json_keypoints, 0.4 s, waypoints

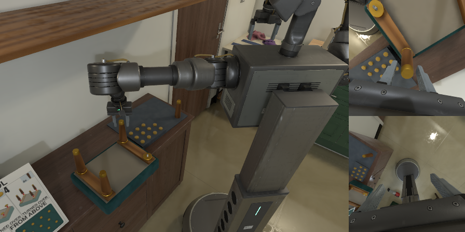R 381 -69 581, 0 0 -100, 0 -100 0, 110. L 207 622 211, 0 0 -100, 3 100 0, 47. Base. Camera -652 525 970, 76 -14 -64, -14 -99 6
{"right": {"points": [380.9, -69.1, 700.9, 380.9, -4.2, 580.9, 380.8, -134.2, 581.0]}, "left": {"points": [206.3, 621.4, 331.3, 207.5, 654.9, 211.3, 205.6, 588.2, 211.2]}, "base": [0.0, 0.0, 0.000]}

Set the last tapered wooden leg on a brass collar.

{"right": {"points": [380.7, -69.6, 701.0, 380.6, -4.6, 581.1, 380.5, -134.6, 581.0]}, "left": {"points": [262.8, 614.1, 367.1, 265.2, 647.1, 247.0, 259.5, 580.7, 247.2]}, "base": [0.1, 0.0, 0.000]}
